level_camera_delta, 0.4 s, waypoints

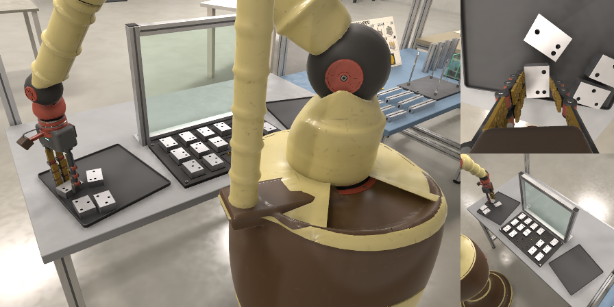R -428 612 792, 0 100 0, 85 0 -52, 41. Base. Camera 648, 2 54 84, 100 -4 0

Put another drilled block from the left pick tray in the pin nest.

R500467499500500500490 B500500500
